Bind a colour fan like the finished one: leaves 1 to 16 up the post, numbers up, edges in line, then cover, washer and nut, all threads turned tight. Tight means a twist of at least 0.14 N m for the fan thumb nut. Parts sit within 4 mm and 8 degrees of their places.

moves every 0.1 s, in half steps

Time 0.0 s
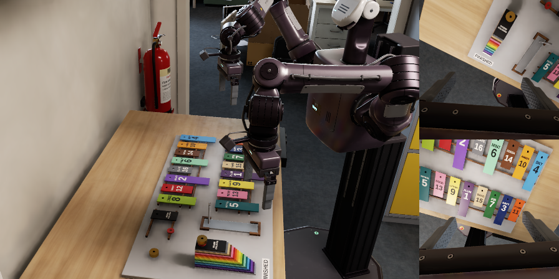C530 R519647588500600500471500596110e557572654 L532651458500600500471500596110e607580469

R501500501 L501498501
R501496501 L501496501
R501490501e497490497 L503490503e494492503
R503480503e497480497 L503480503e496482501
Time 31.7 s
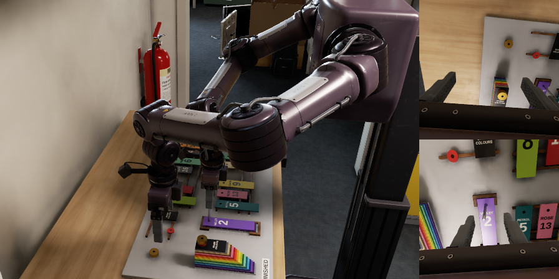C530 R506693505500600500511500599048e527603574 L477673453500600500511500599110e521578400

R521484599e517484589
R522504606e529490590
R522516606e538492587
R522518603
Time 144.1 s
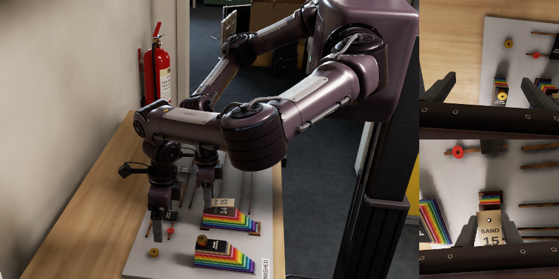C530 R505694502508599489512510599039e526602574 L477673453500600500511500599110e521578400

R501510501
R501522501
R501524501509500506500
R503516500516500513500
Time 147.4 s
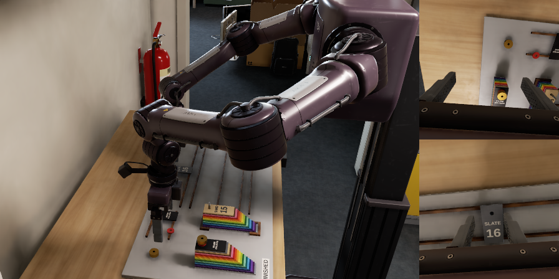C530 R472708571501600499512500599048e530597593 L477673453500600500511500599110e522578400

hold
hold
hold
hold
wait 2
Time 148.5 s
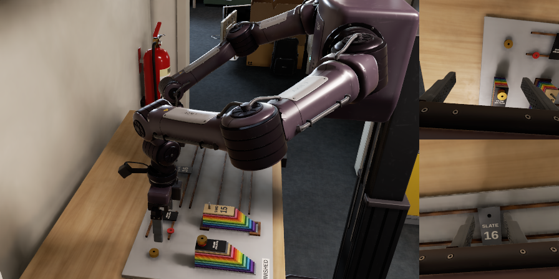C530 R472709572500600500512500599048e530597592 L477673453500600500511500599110e522578400

R507526501
R506520500
R503508500
hold
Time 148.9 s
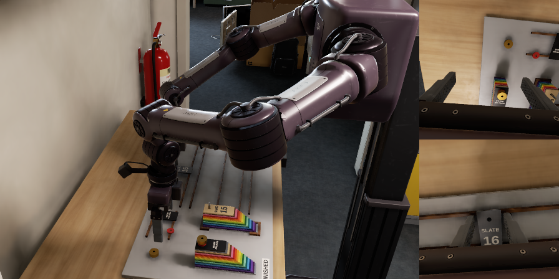C530 R472713572500600500512500599048e530599590 L477673453500600500511500599110e522578400

hold
hold
R503500500500500500486
hold
hold
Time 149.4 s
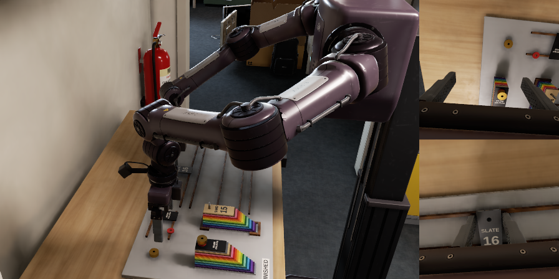C530 R472713572500600500512500599039e530599589 L477673453500600500511500599110e522578400

hold
hold
hold
R504486501500500500493
R504462501500500500504
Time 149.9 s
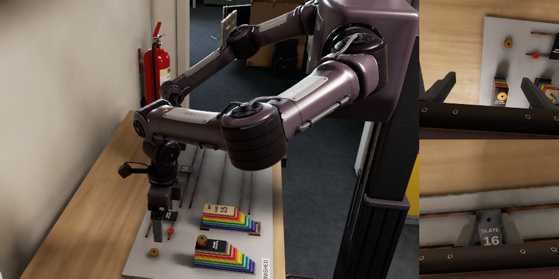C530 R473711572500600500512500599039e530599590 L477673453500600500511500599110e522578400

R511448483
R526448447497500500500
R539456420496500496500e497486506
R543466410496500496500e491492492
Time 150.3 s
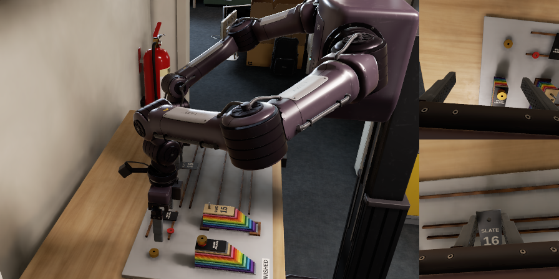C530 R477702562501600498512502599039e531594597 L477673453500600500511500599110e522578400

R543474408496500496500e490500485
R543476408496500496500e490504479
R541476409496500496500e490508473
R544476409494500497500e488506472
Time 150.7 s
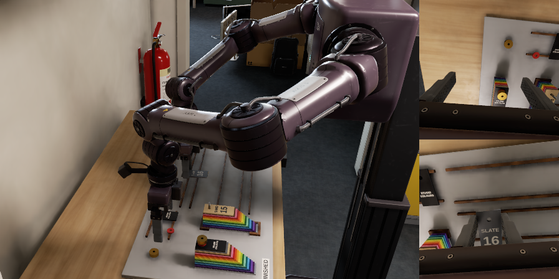C530 R488696538504600495512505599039e530595593 L477673453500600500511500599110e522578400

R544476409494500497500
R544474409496498496500
R544478409496500496500
R543482408494500497500
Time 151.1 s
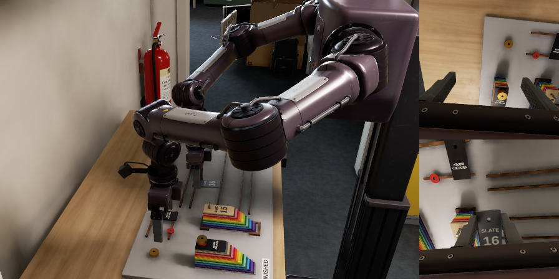C530 R497691518507599491512508599039e527597586 L477673453500600500511500599110e522578400

R541490415494500497500
R537498425496500496500
R528504443
R518514467
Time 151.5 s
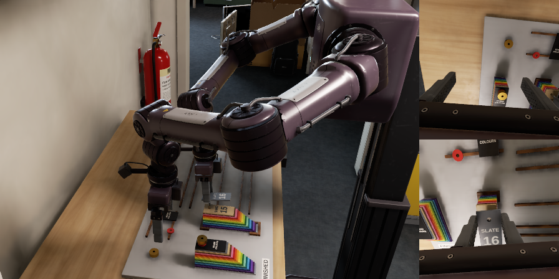C530 R504691503509599489512510599039e526600576 L477673453500600500511500599110e522578400

R511516486
R504510496e497498492
R501506501
R503506503
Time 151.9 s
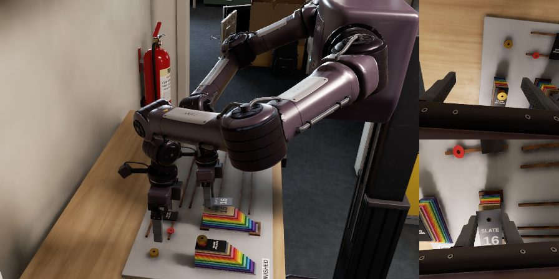C530 R505694501509599489512510599039e526601573 L477673453500600500511500599110e521578400

R503504500
R501502501
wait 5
R500498503
hold
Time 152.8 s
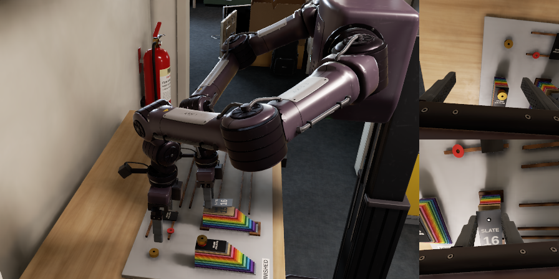C530 R505694501509599489512510599039e526601573 L477673453500600500511500599110e521578400

hold
R500508503
R500518503500500503500
R500518503509500508500
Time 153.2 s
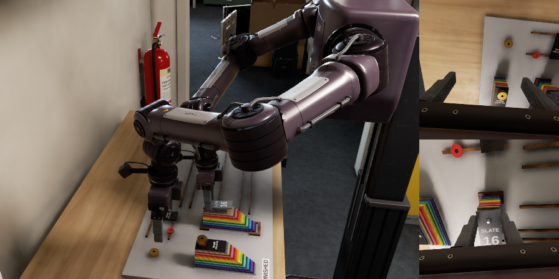C530 R505697501508599490512509599039e526602573 L477673453500600500511500599110e521578400

R501514501516500513500
R501510501516500513500
R501506501510500510510
R501502501506500506509
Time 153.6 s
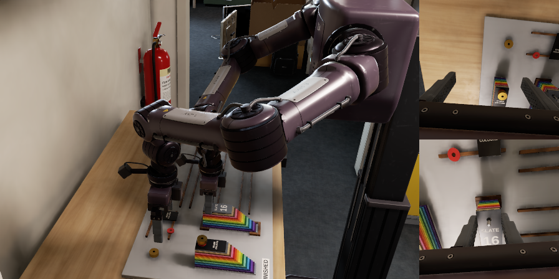C530 R505699501500600499511500599039e526603568 L477673453500600500511500599110e521578400

R501500501
hold
hold
hold
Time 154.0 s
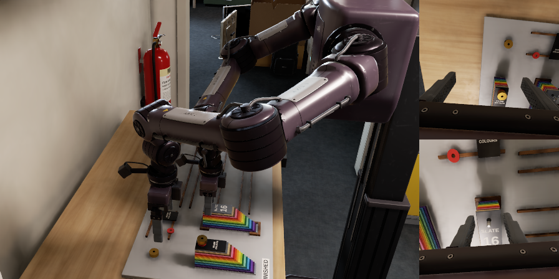C530 R505699501500600500511500599048e526603567 L477673453500600500511500599110e521578400

hold
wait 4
R504500501
hold
hold
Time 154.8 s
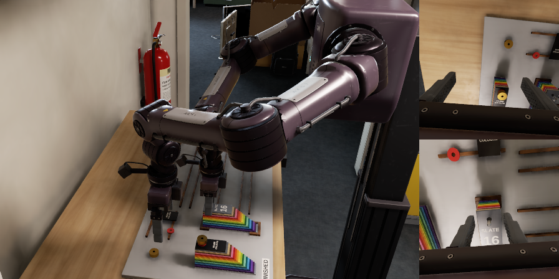C530 R505699501500600500511500599048e526603567 L477673453500600500511500599110e521578400

hold
R501472501
R503448506
R507440530
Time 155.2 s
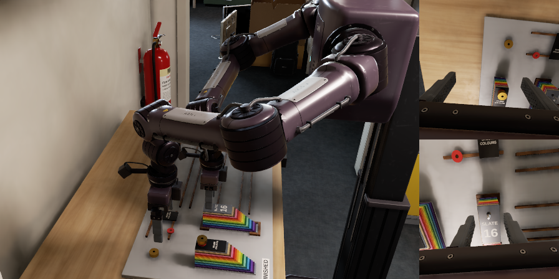C530 R506692502500600500511500599048e525601569 L477673453500600500511500599110e521578400

R515444556 L504498504500500500460
R519462580e508476578 L514502522500500500460
R522484597 L526510545500500500460
R525494603 L538516565
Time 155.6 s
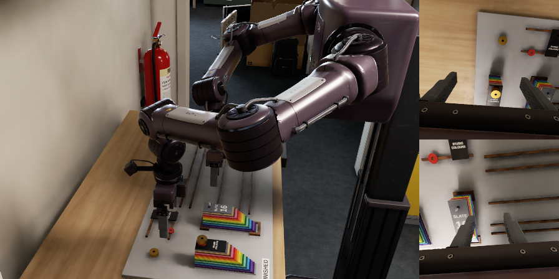C530 R509685521499600500511500599048e527596587 L480675459500600500511500599099e520579402

R525494603 L545520577500500500460
R524494602 L549522584500500500460
R524494602e549476581 L551522586500500500471e470522557
R524494602e553472577 L551520586
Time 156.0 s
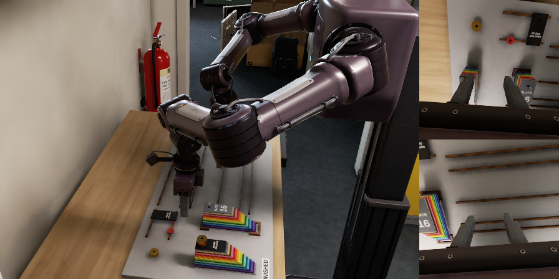C530 R514684544499600500511500599048e538593607 L491680478500600500511500599048e515585412

R524494602e562476571 L549520584
R525494600e566474564 L550522583
R522494594 L546520579
R518496576 L536516563
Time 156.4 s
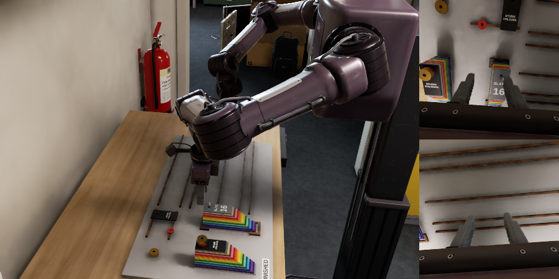C530 R518683565499600500511500599048e553586623 L500684497500600500511500599048e510591426

R515496551 L526510542500500500500
R507498524 L514504520
R501498504
hold
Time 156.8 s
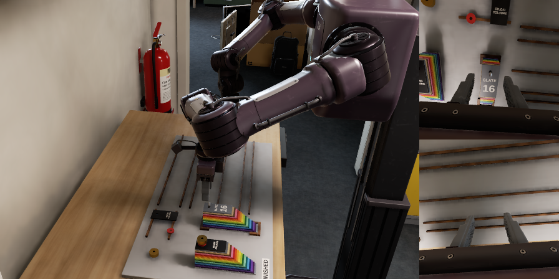C530 R519683571500600500511500599048e558584627 L503686501500600500511500599048e509593431

hold
hold
hold
hold
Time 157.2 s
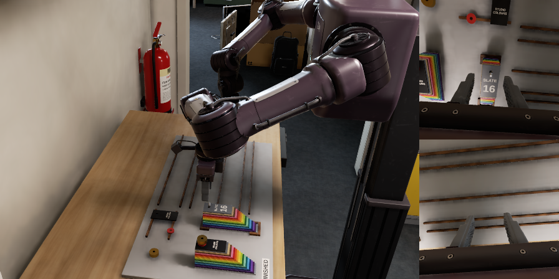C530 R519683571500600500511500599048e558584626 L503685501500600500511500599048e509593431

hold
R501500496
hold
hold
hold
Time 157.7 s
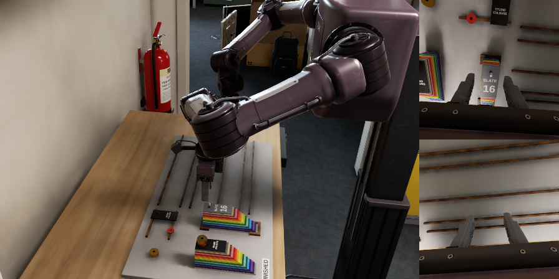C530 R519683570500600500511500599048e558585626 L503685501500600500511500599048e509593431

L482512502
L459526508
L439538513
L425546516
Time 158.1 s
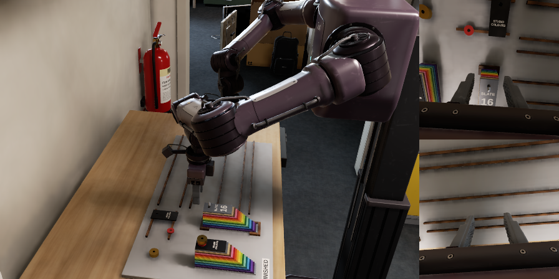C530 R519683570500600500511500599048e558585626 L494691503501600500511500599048e508595436

L418550518499500501500e494508564
L417550519e497508575
L418546518e504512582
L425546514e510510593
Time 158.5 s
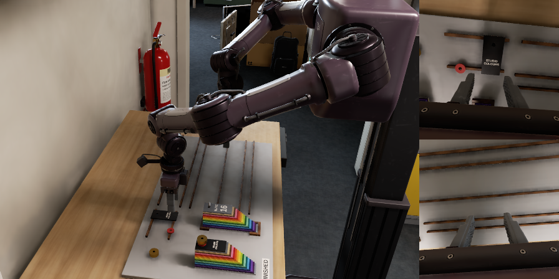C530 R519683570500600500511500599048e558585626 L475703507501600499511501599048e508597451

L439536511
L455524509
L477512503
hold
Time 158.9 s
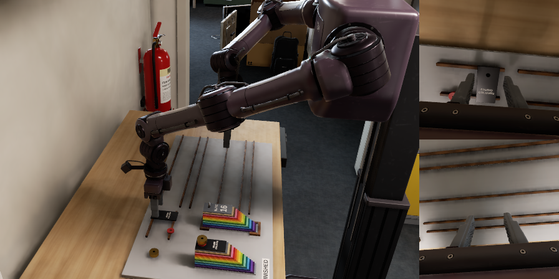C530 R519683570500600500511500599048e558585626 L465709509501600499511501599048e511599467

hold
hold
R501498499
hold
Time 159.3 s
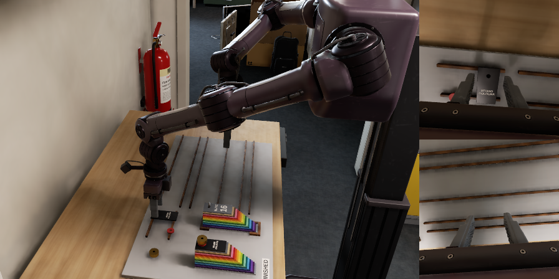C530 R519683570500600500511500599048e558585626 L465709509500600499511501599048e511599467

L504498496
hold
L503496494
hold
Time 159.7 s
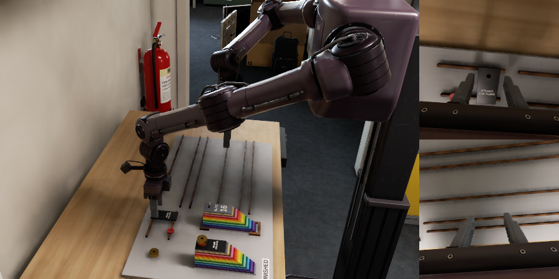C530 R519683570500600500511500599048e558585626 L465709509500600499511501599048e511599467

L504498496
hold
L506504497
L506518497
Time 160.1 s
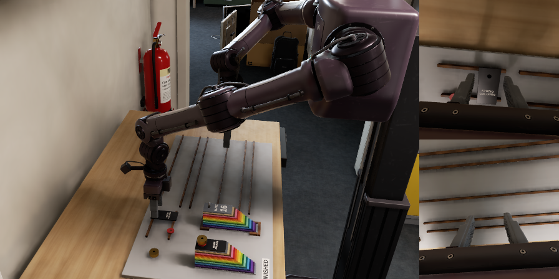C530 R519683570500600500511500599048e558585626 L465709509500600499511501599048e511600467

L506524497
L504516499
L503504497
L504500496500500500486
